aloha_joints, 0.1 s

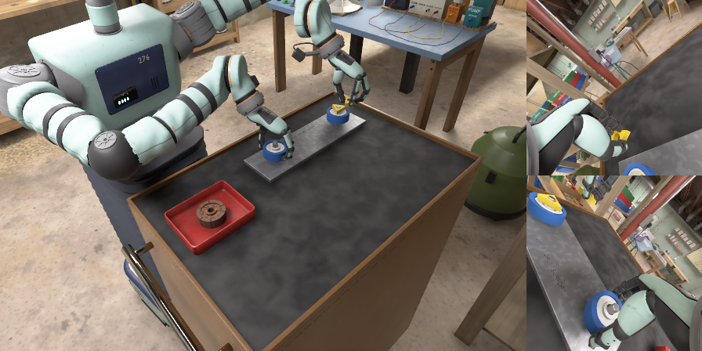R joints 89 17 -62 94 84 -115 116, 483 107 43, 0 0 -100, 98 17 0, 58, tips 12 -1 105, 17 73 107, 3 66 107. L joints 110 84 -96 111 91 -73 90, 551 297 112, 6 1 -100, -98 -19 -6, 14, tips 11 -24 104, 18 -46 107, 2 -55 106. Torso joints 239. Base. Camera 938 -383 563, -54 52 -67, 73 68 -6
[1.916, 1.464, -1.678, 1.942, 1.582, -1.276, 1.574, 0.17, 0.011, -0.024, 0.104, 0.018, -0.046, 0.107, 0.002, -0.055, 0.106, 1.554, 0.295, -1.087, 1.639, 1.464, -2.015, 2.020, 0.71, 0.012, -0.001, 0.105, 0.017, 0.073, 0.107, 0.003, 0.066, 0.107, 0.239, 0.000, 0.000, 0.000]

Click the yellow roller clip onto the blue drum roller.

[1.917, 1.466, -1.677, 1.943, 1.582, -1.276, 1.574, 0.00, 0.018, -0.040, 0.099, 0.016, -0.034, 0.102, 0.004, -0.044, 0.101, 1.613, 0.310, -1.056, 1.632, 1.544, -2.055, 2.032, 0.71, 0.012, 0.000, 0.105, 0.017, 0.074, 0.107, 0.003, 0.066, 0.107, 0.239, 0.000, 0.000, 0.000]
